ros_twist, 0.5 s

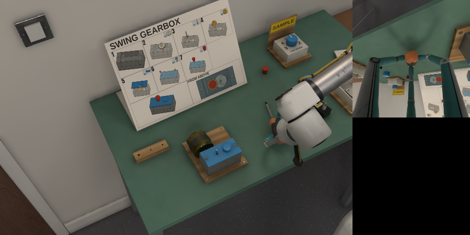R 466 -151 51, 53 -21 -82, 70 65 28, 33, tips 0 -24 199, 20 12 199, -18 10 199. Base. Camera -60 374 1055, 57 -22 -79, -44 -89 -7

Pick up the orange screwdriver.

twist: {linear: {x: 0.089, y: -0.036, z: 0.135}, angular: {x: 0.05, y: 0.10, z: -0.01}}
gripper: {position: 0.016}
thumb: {thumb_x: 0.000, thumb_y: -0.003, thumb_z: 0.001}
index: {index_x: 0.003, index_y: 0.000, index_z: 0.002}
middle: {middle_x: 0.003, middle_y: 0.000, middle_z: 0.000}
cmd_vel: {linear: {x: 0.000, y: 0.000}, angular: {z: 0.000}}
